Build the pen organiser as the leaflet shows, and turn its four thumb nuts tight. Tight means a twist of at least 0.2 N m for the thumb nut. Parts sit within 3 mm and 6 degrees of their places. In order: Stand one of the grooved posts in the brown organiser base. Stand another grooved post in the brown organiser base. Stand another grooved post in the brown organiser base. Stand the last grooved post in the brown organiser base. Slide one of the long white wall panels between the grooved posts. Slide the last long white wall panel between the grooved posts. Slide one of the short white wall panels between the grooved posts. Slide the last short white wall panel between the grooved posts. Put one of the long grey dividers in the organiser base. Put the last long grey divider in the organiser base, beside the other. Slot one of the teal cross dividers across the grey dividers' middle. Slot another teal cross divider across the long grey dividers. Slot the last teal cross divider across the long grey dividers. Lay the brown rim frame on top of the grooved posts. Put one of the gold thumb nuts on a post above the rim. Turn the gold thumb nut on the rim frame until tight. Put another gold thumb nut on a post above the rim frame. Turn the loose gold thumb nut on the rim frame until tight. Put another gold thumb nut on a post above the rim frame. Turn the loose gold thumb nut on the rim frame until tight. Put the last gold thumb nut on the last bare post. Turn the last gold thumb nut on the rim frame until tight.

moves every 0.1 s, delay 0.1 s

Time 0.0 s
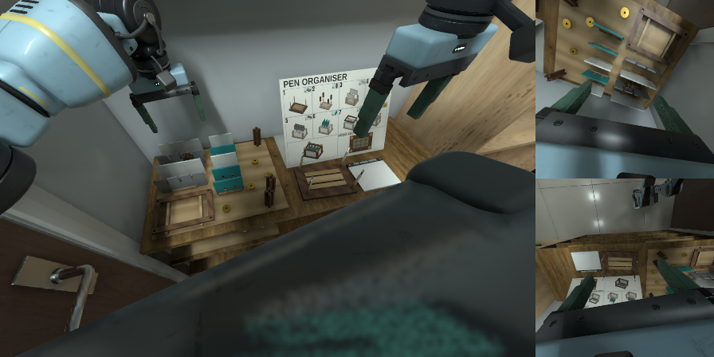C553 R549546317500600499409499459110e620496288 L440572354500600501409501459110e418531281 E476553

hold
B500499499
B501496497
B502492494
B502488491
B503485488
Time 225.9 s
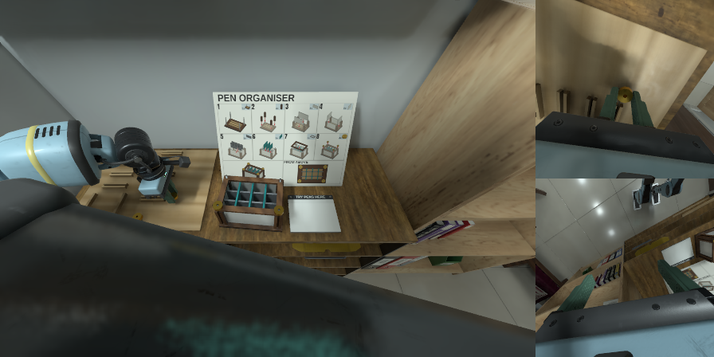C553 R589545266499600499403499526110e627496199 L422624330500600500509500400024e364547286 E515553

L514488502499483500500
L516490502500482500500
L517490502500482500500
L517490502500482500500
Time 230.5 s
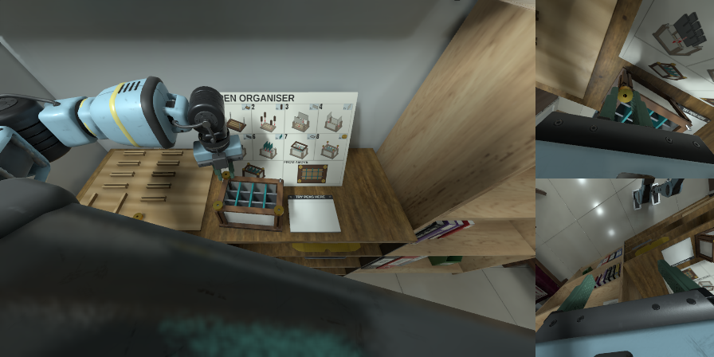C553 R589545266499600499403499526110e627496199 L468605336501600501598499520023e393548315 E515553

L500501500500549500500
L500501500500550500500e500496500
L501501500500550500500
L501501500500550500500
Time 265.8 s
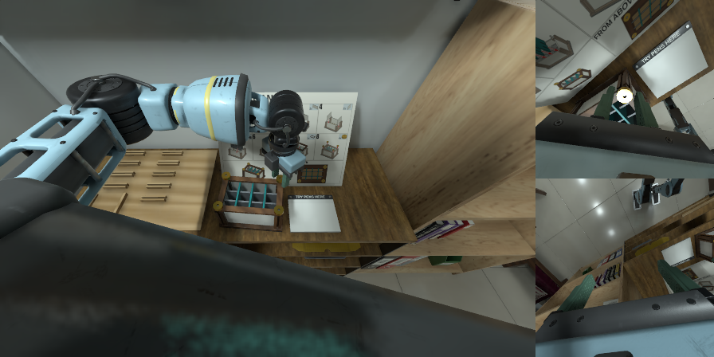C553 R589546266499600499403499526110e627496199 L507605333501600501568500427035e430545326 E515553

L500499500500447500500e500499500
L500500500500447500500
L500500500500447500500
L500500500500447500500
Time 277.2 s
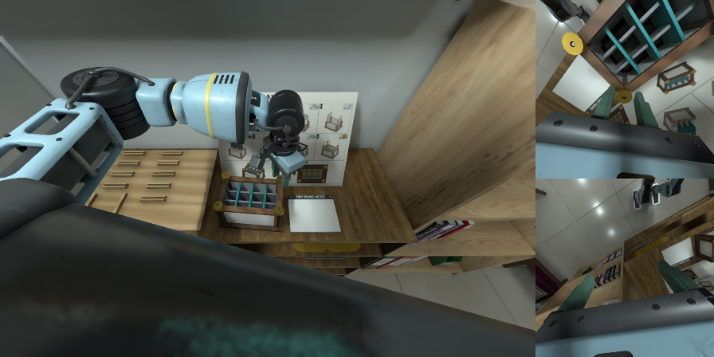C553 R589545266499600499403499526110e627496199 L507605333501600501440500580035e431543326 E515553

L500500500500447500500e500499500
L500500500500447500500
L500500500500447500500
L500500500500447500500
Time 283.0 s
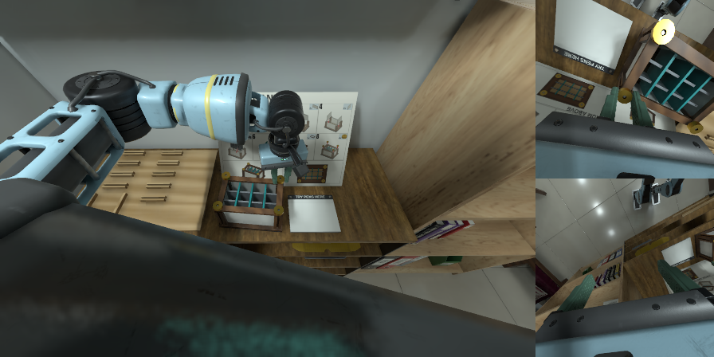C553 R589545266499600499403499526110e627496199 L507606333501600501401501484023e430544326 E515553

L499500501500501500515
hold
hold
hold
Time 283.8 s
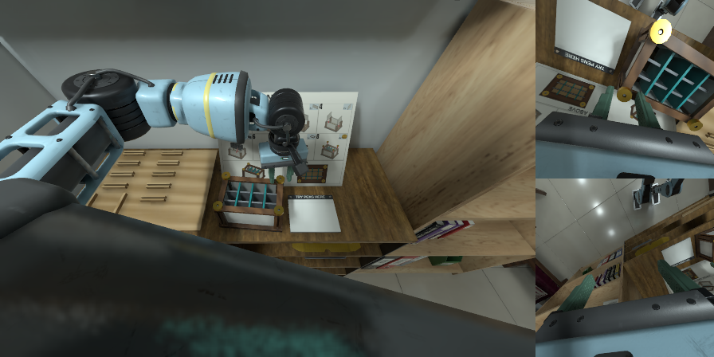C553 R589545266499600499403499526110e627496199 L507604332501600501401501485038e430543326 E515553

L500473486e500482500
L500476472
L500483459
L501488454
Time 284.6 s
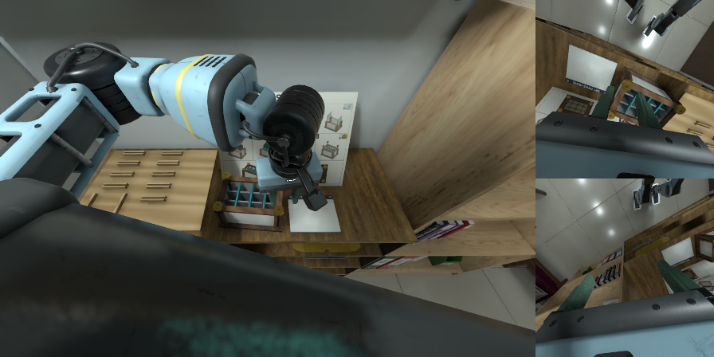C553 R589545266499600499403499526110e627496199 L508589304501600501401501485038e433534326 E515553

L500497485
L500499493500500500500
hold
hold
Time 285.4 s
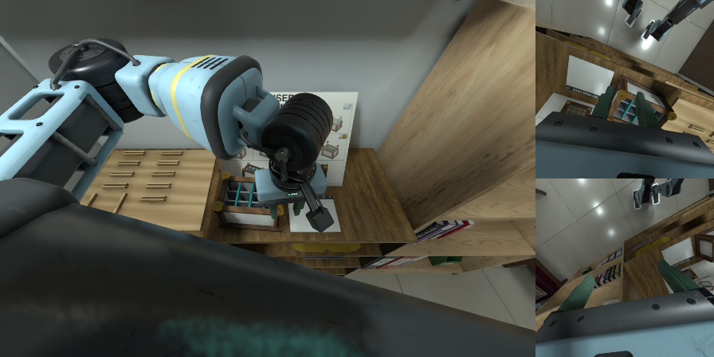C553 R589545266499600499403499526110e627496199 L508588298501600501401501485038e436533326 E515553

hold
hold
hold
hold
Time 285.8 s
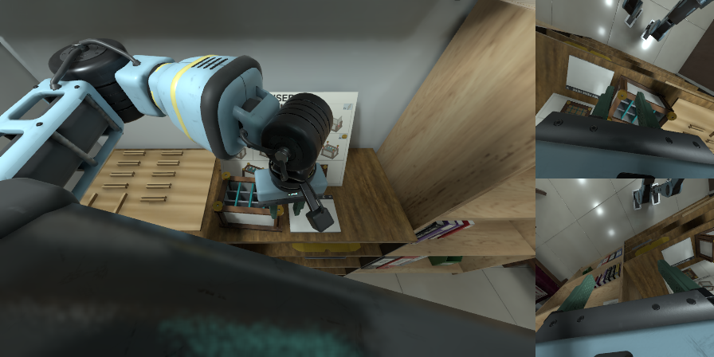C553 R589545266499600499403499526110e627496199 L508588298501600501401501485038e436533326 E515553

done
